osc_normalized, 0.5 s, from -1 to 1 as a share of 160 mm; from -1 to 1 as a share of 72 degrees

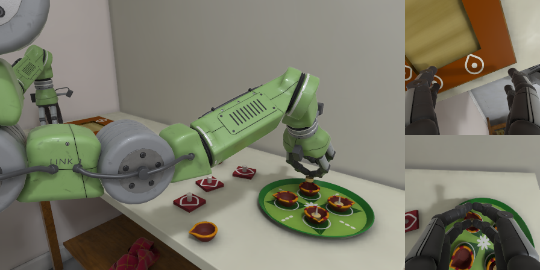R 620 -401 76, 62 -6 -79, -9 -100 0, 0, tips 18 -6 146, 18 7 146, -18 7 145, -18 -9 145. L 482 509 67, 4 1 -100, -58 -81 -3, 126, tips 18 74 147, 18 -74 147, -18 -74 147, -18 74 147. Base. Camera -45 -538 360, 78 54 -31, 56 -83 -1

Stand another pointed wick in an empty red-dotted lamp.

[0.000, 0.003, -0.175, 0.000, 0.000, 0.000, 1.00, 0.000, 0.000, 0.000, 0.000, 0.000, 0.000, 0.000, 0.000, 0.000, 0.000, 0.000, 0.000, 0.000, 0.000, 0.000, 0.000, 0.000, 0.000, -1.00, 0.000, 0.000, 0.000, 0.000, 0.000, 0.000, 0.000, 0.000, 0.000, 0.000, 0.000, 0.000, 0.000, 0.000, 0.000]
